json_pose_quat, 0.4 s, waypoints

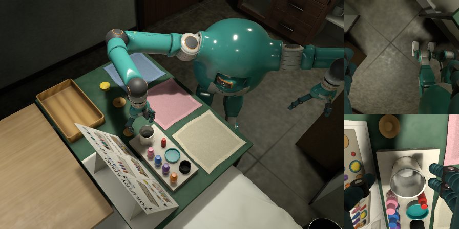R 457 -390 131, 0 0 -100, -76 65 0, 75, tips 0 -47 146, 12 46 147, -12 46 147. L 331 301 223, 0 0 -100, 0 -100 0, 126, tips 0 75 145, 12 -74 147, -12 -74 147. Base. Camera 1049 -225 1057, -58 -3 -81, -13 99 5
{"right": {"position": [0.457, -0.390, 0.131], "rotation": [0.002, -0.418, 0.909, -0.001], "gripper": 0.075, "thumb": [0.000, -0.047, 0.146], "index": [0.012, 0.046, 0.147], "middle": [-0.012, 0.046, 0.147]}, "left": {"position": [0.331, 0.301, 0.223], "rotation": [0.001, 1.000, 0.001, 0.000], "gripper": 0.126, "thumb": [0.000, 0.075, 0.145], "index": [0.012, -0.074, 0.147], "middle": [-0.012, -0.074, 0.147]}, "base": [0.000, 0.000, 0.000]}

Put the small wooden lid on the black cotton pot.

{"right": {"position": [0.448, -0.413, 0.131], "gripper": 0.076, "middle": [-0.012, 0.047, 0.147]}, "left": {"position": [0.331, 0.302, 0.223]}}
